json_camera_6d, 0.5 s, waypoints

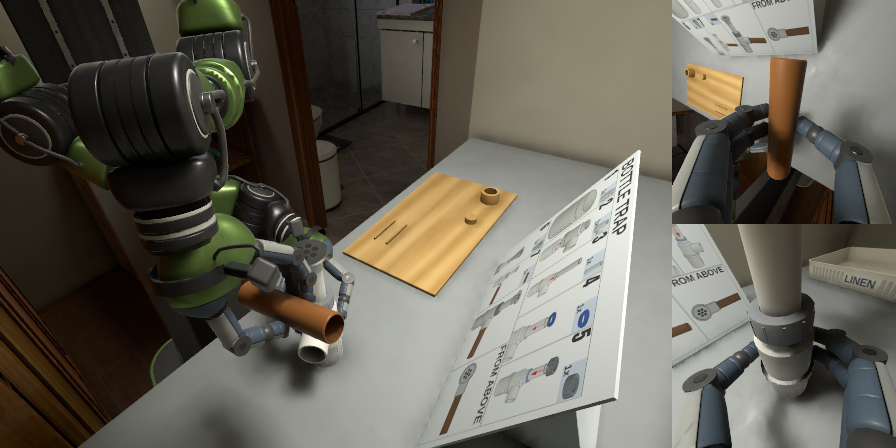R -25 137 595, 23 80 -55, -97 20 -12, 49, tips 0 -32 145, 12 34 147, -12 34 146. L -52 91 419, 52 50 69, -43 85 -30, 24, tips 0 20 144, 12 -22 146, -12 -21 146. Base. Camera 544, -10 -80 -59
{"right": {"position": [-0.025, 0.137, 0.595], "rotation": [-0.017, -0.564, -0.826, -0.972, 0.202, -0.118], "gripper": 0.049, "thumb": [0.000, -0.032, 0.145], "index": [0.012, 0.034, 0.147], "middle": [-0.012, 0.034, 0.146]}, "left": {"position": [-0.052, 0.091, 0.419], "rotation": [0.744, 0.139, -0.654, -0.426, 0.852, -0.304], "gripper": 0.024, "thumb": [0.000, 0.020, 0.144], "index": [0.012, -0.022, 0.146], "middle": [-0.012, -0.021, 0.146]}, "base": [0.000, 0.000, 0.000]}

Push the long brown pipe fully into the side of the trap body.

{"right": {"position": [-0.025, 0.137, 0.596], "rotation": [-0.018, -0.564, -0.826, -0.972, 0.203, -0.117], "gripper": 0.035, "thumb": [0.000, -0.001, 0.133], "index": [0.012, 0.005, 0.138], "middle": [-0.012, 0.006, 0.137]}, "left": {"position": [-0.057, 0.169, 0.428], "rotation": [0.257, 0.454, -0.853, -0.693, 0.702, 0.165], "gripper": 0.010, "thumb": [0.000, -0.008, 0.131], "index": [0.012, 0.005, 0.134], "middle": [-0.012, 0.005, 0.135]}, "base": [0.000, 0.000, 0.000]}
